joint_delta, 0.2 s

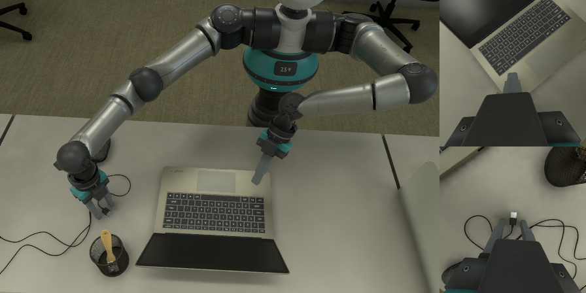R joints 69 50 -46 37 64 -94 -76, 474 -485 13, 5 7 -100, 84 -55 0, 35. L joints 107 17 -113 120 -117 57 -100, 384 -77 57, 42 -29 -86, -57 -82 0, 0. Torso joints 89. Camera 880 -196 880, -59 1 -81, -3 100 4

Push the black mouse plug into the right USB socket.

R497499500497500504499500 L500500500499500500499501
